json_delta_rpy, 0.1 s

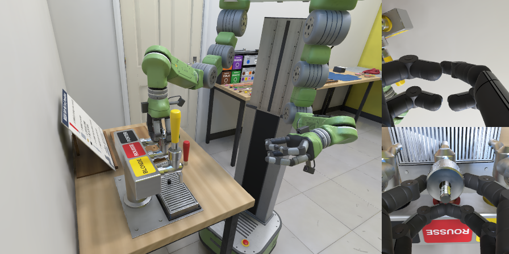R 615 -64 238, 0 0 -100, 31 95 0, 33, tips 17 -24 146, 18 25 146, -18 5 139, -18 -5 139. L 519 282 293, 92 -36 -16, 40 85 35, 0, tips 0 0 146, 18 -11 108, -18 -11 108, -18 11 108. Base. Camera 998 455 605, -64 -62 -45, -71 70 4

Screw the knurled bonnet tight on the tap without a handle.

{"right": {"position": {"x": -0.4, "y": 2.6, "z": -1.6}, "rotation": {"roll": 0.2, "pitch": -0.3, "yaw": 9.1}, "grip": 0.14, "index": {"index_x": 0.0, "index_y": 0.0, "index_z": -1.0}}}
